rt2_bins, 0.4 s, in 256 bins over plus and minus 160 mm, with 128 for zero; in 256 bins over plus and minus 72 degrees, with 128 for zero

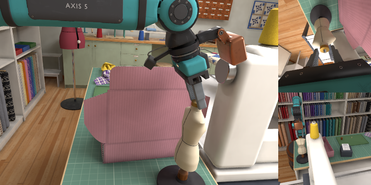R 698 -1 290, 41 0 -91, 1 100 0, 41. Camera 472 -449 487, 15 92 -37, 99 -13 8

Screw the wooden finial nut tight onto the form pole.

0 118 129 148 128 128 128 160
